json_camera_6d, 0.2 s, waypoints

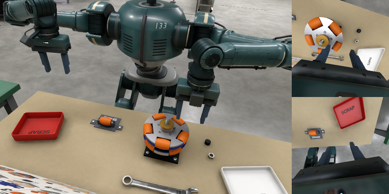R -313 -99 682, -5 79 61, -100 -9 3, 58. L 137 61 591, -4 80 60, 97 17 -16, 62. Base. Camera 1369, 5 -79 -61
{"right": {"position": [-0.313, -0.099, 0.682], "rotation": [-0.078, 0.605, -0.792, -0.996, -0.088, 0.031], "gripper": 0.058}, "left": {"position": [0.137, 0.061, 0.591], "rotation": [0.228, -0.580, 0.782, 0.973, 0.172, -0.156], "gripper": 0.062}, "base": [0.000, 0.000, 0.000]}

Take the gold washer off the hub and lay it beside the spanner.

{"right": {"position": [-0.313, -0.099, 0.682], "rotation": [-0.078, 0.605, -0.792, -0.996, -0.087, 0.032], "gripper": 0.058}, "left": {"position": [0.095, 0.054, 0.599], "rotation": [0.361, -0.557, 0.748, 0.931, 0.253, -0.262], "gripper": 0.062}, "base": [0.000, 0.000, 0.000]}
